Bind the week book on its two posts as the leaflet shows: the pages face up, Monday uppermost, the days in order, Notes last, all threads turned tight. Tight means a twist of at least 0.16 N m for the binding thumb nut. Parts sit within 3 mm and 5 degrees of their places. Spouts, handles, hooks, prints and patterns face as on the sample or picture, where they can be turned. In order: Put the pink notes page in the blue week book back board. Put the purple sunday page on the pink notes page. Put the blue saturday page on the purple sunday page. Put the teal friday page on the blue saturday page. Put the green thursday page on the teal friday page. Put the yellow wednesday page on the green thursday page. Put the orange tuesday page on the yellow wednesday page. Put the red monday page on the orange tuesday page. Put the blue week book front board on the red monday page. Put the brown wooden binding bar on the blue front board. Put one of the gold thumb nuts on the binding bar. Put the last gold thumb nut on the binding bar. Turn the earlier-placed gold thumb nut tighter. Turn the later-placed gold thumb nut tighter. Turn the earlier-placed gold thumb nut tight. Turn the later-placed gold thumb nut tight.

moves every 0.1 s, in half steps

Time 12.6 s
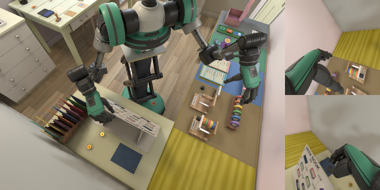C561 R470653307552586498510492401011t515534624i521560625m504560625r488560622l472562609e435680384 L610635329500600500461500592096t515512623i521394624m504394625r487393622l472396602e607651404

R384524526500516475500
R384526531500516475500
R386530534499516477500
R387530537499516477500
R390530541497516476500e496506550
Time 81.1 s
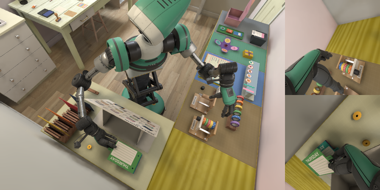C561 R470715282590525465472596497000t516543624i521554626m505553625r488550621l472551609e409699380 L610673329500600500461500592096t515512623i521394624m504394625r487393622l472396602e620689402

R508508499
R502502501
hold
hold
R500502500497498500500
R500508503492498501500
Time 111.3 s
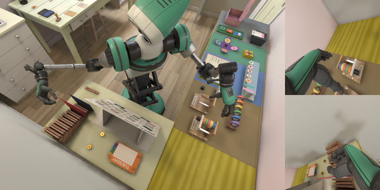C561 R378691344585516451448533421015t516532624i521562626m504562625r487562621l472565609e419708423 L610673329500600500461500592096t515512623i521394624m504394625r487393622l472396602e620689402

R457546565461502507500
R472568550461504507500
R493586528462506505500
R508592512466504503500
R520572498476502504500
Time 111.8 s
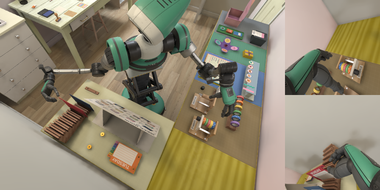C561 R372708355583502444444502417015t516532624i521562626m504562625r487562621l472565609e427716419 L610673329500600500461500592096t515512623i521394624m504394625r487393622l472396602e620689402

R522546492487502503500
R516520493494502501500
hold
hold
hold
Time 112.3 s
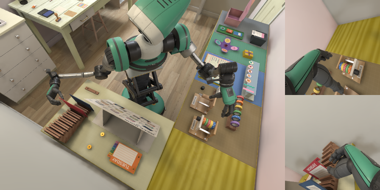C561 R375714354582499443443496418015t516532624i521562626m504562625r487562621l472565609e431719417 L610673329500600500461500592096t515512623i521394624m504394625r487393622l472396602e620689402

R511500496502498501500
R523502491
R531502487
R534500484
R532500483
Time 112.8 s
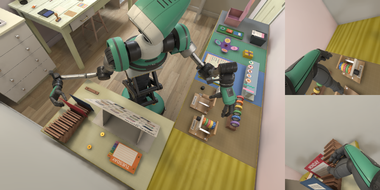C561 R382714351583500444444496417015t516532624i521562626m504562625r487562621l472565609e436721417 L610673329500600500461500592096t515512623i521394624m504394625r487393622l472396602e620689402

R527500486
R516500493
R505500497
hold
hold
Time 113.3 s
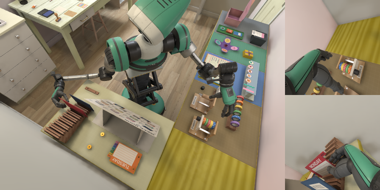C561 R385715349583500444444496417015t516532624i521562626m504562625r487562621l472565609e439723417 L610673329500600500461500592096t515512623i521394624m504394625r487393622l472396602e620689402

Rt499502500i500497500m500497500r500498501l500498500
Rt499504500i500494500m500495500r500496501l500496500
Rm500495500r500496500
Rt500504500i500494500m500495500r500494500l500496500
Rt500504500i500494500m500495500r500494500l500496500
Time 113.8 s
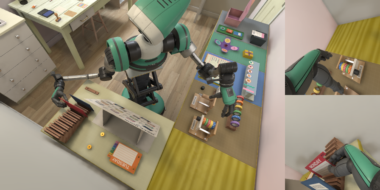C561 R385714349583500444444496417004t515537624i522555626m504556625r487557622l472560609e439723417 L610673329500600500461500592096t515512623i521394624m504394625r487393622l472396602e620689402

Rt500504500m500495500r500495500l500496500
Rt500504500i499496499m500495500r500495500l500496500
R500498500499502502500t501508498i499494498m500498499r500493500l500493500
R501498498t503523489i498487494m500495496r501495498l500493500
Rt506537479i498479490m501491494r501493497
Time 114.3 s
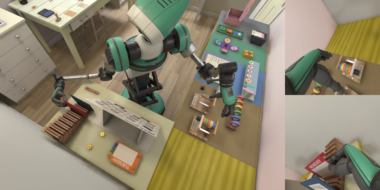C561 R385714349582500443443495418000t515540624i520552626m504552625r487551622l472551609e439723417 L610673329500600500461500592096t515512623i521394624m504394625r487393622l472396602e620689402

Rt506539476i498477488m501490494r502492496l501497500
Ri498475487r501494497
Rt505537478m501489495r501493497
R497498503
R489492507
R480484512
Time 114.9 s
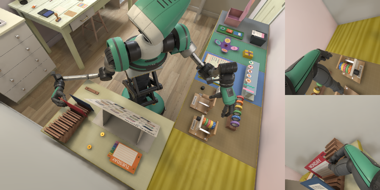C561 R384714349582500443443495418000t516541623i522552626m506552625r487551622l473549609e439722417 L610673329500600500461500592096t515512623i521394624m504394625r487393622l472396602e620689402

R477472512
R481464510
R491454505501500498500r502492496
R500448500503500497500
R513440487512500492500
